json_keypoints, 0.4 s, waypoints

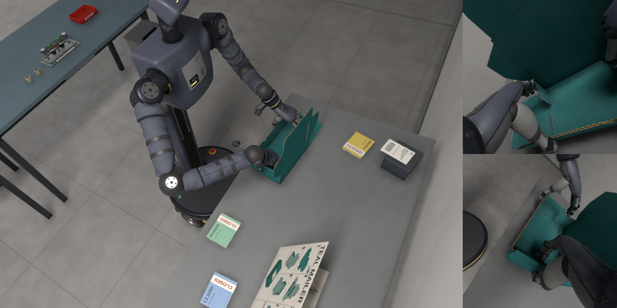R 475 -95 51, -2 -11 -99, 16 98 -11, 25, tips 15 27 123, 24 66 125, 7 67 124, -10 43 56, -22 42 51. L 481 122 69, 10 0 -99, -99 -4 -10, 96, tips 15 17 120, 22 -111 119, 4 -111 122, -12 -111 119, -28 -109 99. Base. Camera 837 -761 1255, -36 45 -82, 86 51 -10
{"right": {"points": [477.4, -81.8, 170.5, 471.3, -116.6, 53.7, 478.3, -72.8, 48.8], "thumb": [14.8, 27.0, 123.3], "index": [23.6, 66.2, 124.7], "middle": [7.0, 66.9, 124.4], "ring": [-10.2, 43.3, 56.2], "little": [-21.8, 41.7, 50.9]}, "left": {"points": [468.6, 121.9, 188.0, 423.0, 120.0, 62.8, 538.4, 124.3, 74.5], "thumb": [15.2, 17.0, 120.3], "index": [21.6, -111.2, 119.4], "middle": [4.1, -111.0, 122.4], "ring": [-12.2, -111.5, 119.3], "little": [-27.8, -109.2, 98.9]}, "base": [0.0, 0.0, 0.000]}

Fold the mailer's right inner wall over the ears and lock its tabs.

{"right": {"points": [473.7, -107.1, 168.3, 472.6, -111.6, 47.6, 477.0, -84.4, 49.7], "thumb": [16.0, 32.3, 123.4], "index": [23.7, 64.3, 124.3], "middle": [6.0, 65.0, 124.4], "ring": [-10.1, 41.1, 63.2], "little": [-21.3, 39.7, 56.8]}, "left": {"points": [469.1, 121.4, 186.2, 422.2, 119.8, 61.4, 537.7, 124.0, 71.9], "thumb": [15.1, 17.4, 120.4], "index": [21.5, -108.2, 122.6], "middle": [4.2, -111.1, 122.3], "ring": [-12.2, -111.4, 119.3], "little": [-27.7, -109.5, 99.1]}}
